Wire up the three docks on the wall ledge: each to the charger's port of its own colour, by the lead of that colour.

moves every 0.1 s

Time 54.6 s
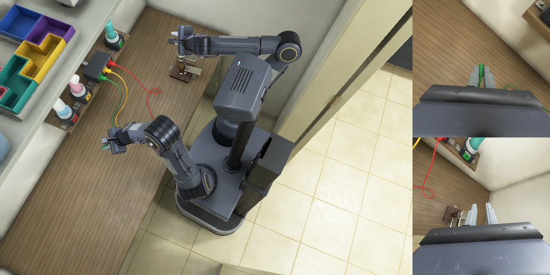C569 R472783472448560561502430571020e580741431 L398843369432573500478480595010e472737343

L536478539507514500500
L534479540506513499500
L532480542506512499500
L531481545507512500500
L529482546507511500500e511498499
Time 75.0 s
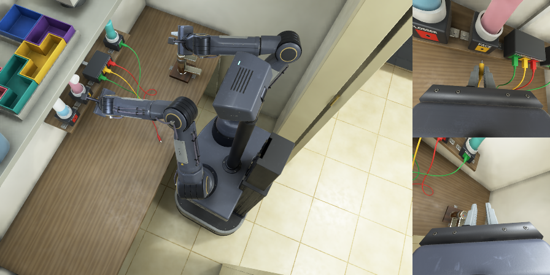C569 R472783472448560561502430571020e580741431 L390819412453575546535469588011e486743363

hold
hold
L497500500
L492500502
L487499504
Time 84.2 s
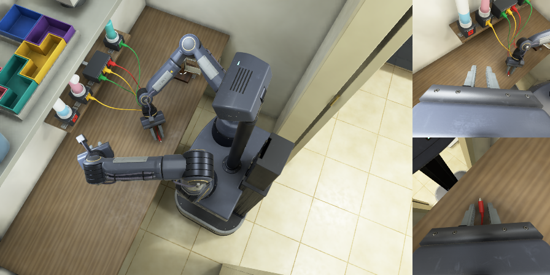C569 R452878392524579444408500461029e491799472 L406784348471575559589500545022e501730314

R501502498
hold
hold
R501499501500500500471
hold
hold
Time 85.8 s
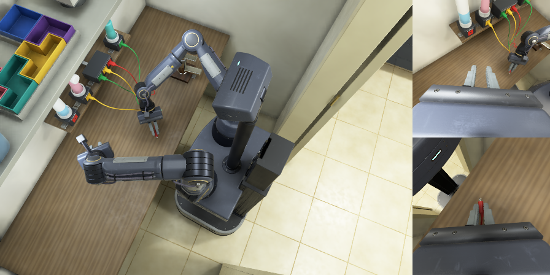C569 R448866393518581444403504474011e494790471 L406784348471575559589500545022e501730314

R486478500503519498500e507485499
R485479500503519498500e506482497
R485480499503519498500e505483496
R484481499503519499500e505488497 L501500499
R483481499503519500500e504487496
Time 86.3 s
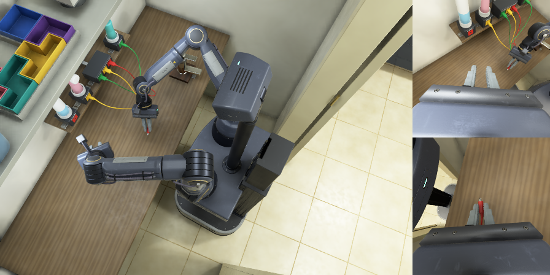C569 R440855393502583445401508510011e498781470 L406784348471575559589500545022e501730314

R482482499502519500500e504482493
R482482499502520500500
R482483498501519500500
R482483498501519501500
R481483498501519501500
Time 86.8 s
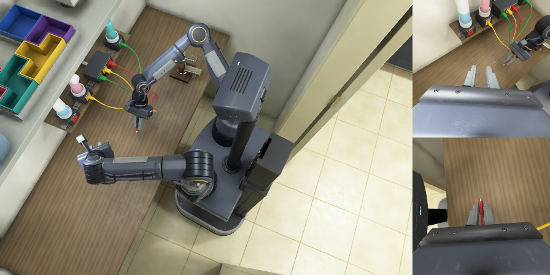C569 R430846392483585450410508544011e499771465 L406784348471575559589500545022e501730314

R481483498501519502500
R481484498500519502500
R482485498500519502500
R481485498500519502500
R481485497499520502500
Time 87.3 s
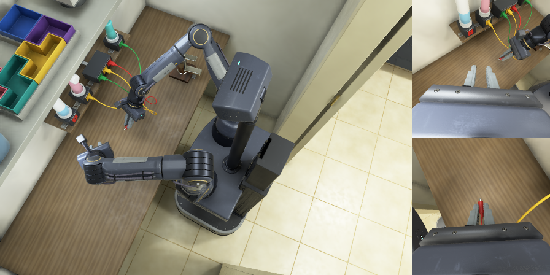C569 R419838390464584460431505572010e500760455 L406784348471575559589500545022e501730314

R481486497499519502500
R481486497499519502500
R481486497498519502500
R482487497497519502500
R482487497497519502500
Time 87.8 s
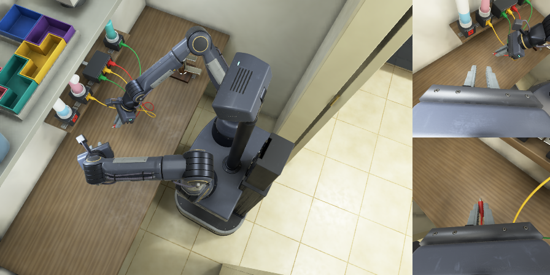C569 R409831389450582472459507591010e499752443 L406784348471575559589500545022e501730314

R481487497497520502500
R482488497497519502500
R482489497497519502500e495490468
R483490497496519502500
R482490497496519502500
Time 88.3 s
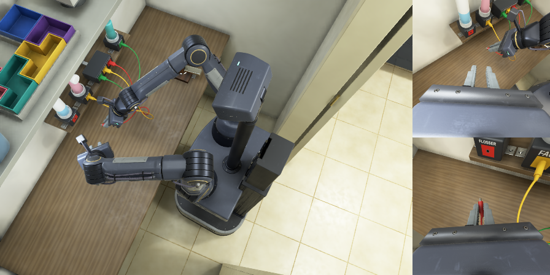C569 R398825387440579486493512599010e497746427 L406784348471575559589500545022e501730314

R482491498496518502500
R482491498495518502500
R482492497494519501500
R479492498494518501500
R476493499495516501500
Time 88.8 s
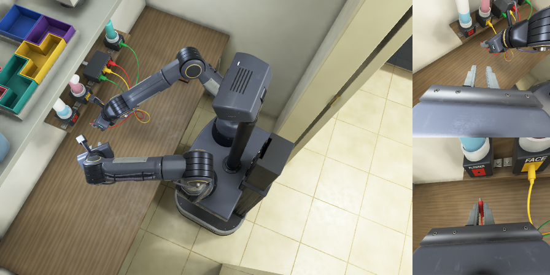C569 R387821385436577500526521594010e492748415 L406784348471575559589500545022e501730314

R478495502496511501500
R483497503498506501500
R491498503
hold
hold
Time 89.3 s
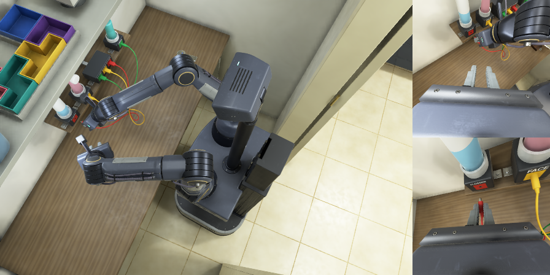C569 R379820386436577504536525590010e487752411 L406784348471575559589500545022e501730314

hold
hold
hold
R502499501
hold
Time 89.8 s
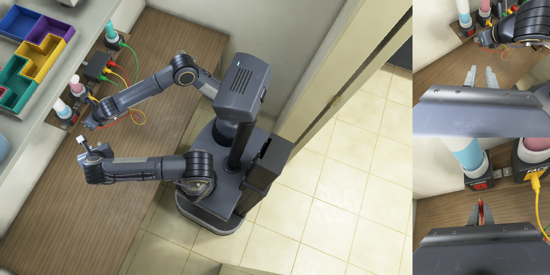C569 R380819386436577504536525590010e487752411 L406784348471575559589500545022e501730314

R502499501
hold
hold
hold
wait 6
R497499502
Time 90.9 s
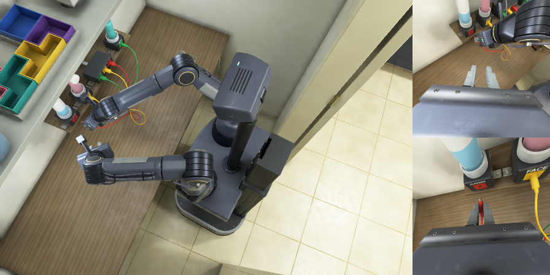C569 R380819386436577504536525590010e487751411 L406784348471575559589500545022e501730314

R493499505500500499500
R489499507
R487499507500501500500
R488499506
R491499504
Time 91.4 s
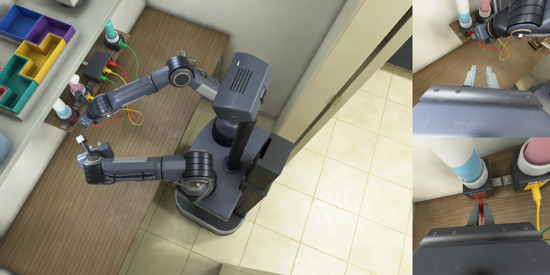C569 R373820389437577505537524590010e482756412 L406784348471575559589500545022e501730314

R493499504501500501500
R492499504501500502500
R489500505501500503500
R489500505501500503500
R490500505
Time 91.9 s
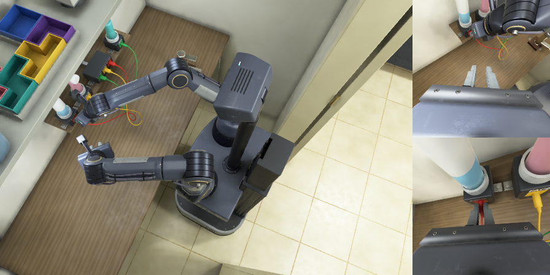C569 R371819390436577506537524590010e480758412 L406784348470575559589500545022e501730314

R490500505501500503500
R489500505 L499500501
R490500505
R496500502499500502500
R501500500499499500500
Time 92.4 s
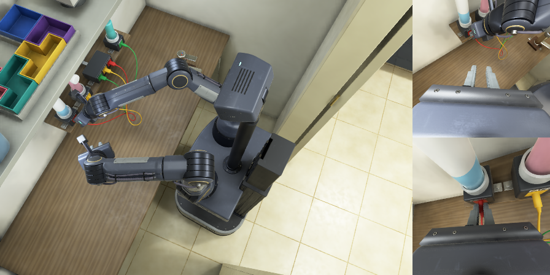C569 R371819390436577506537524590010e480759412 L406784348470575559589500545022e501730314

R502500500
R502500500
R502500500500500500500
hold
R502500499500500500511
hold
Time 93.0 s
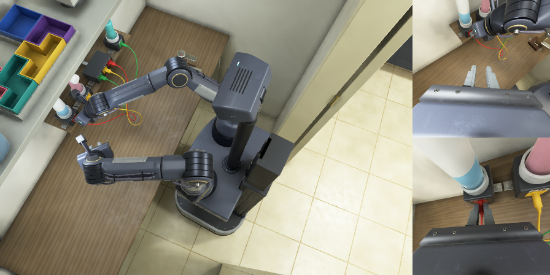C569 R371819390436577506537524590011e481758412 L406784348471575559589500545022e501730314

hold
hold
hold
hold
R502498501
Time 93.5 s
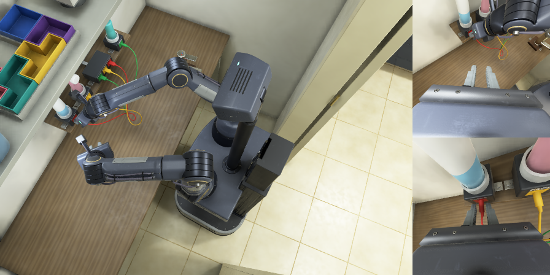C569 R371820389436577505537524590022e481758412 L406784348471575559589500545022e501730314

R505494501
R509489500
R517479498e515485499
R525471498500500500515e522479500
R532468495
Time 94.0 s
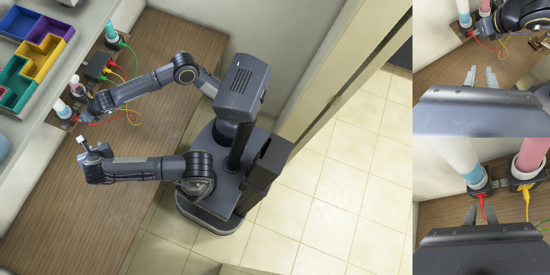C569 R379810389436577505537524590022e487752413 L406784348471575559589500545022e501730314

R536471494500501499538
R540477488
R542482484500500500533
R540486483
R536487484
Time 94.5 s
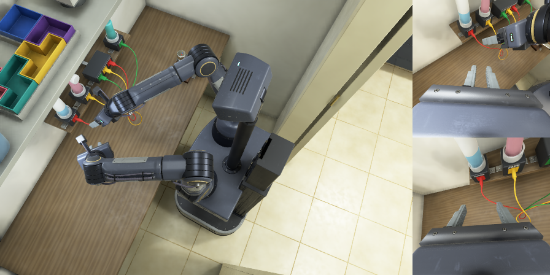C569 R400800382436577506537524590070e504740414 L406784348471575559589500545022e501730314

R526489488
R516492493
R508496498
hold
R502499500
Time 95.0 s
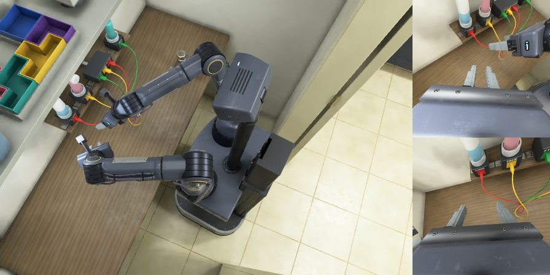C569 R405797380437577506537524590070e510737414 L406784348471575559589500545022e501730314

hold
hold
hold
hold
hold
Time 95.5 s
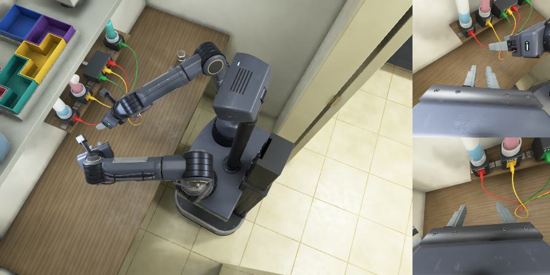C569 R405797379437577506537524590070e510737414 L406784348471575559589500545022e501730314

hold
hold
hold
hold
hold
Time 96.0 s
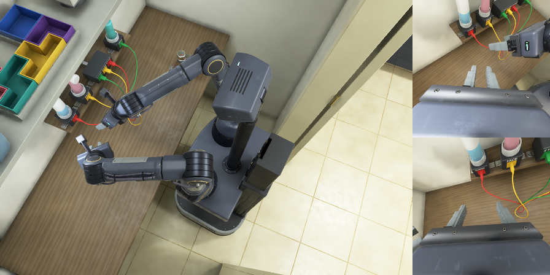C569 R405797379437577506537524590070e510737414 L406784348471575559589500545022e501730314

done
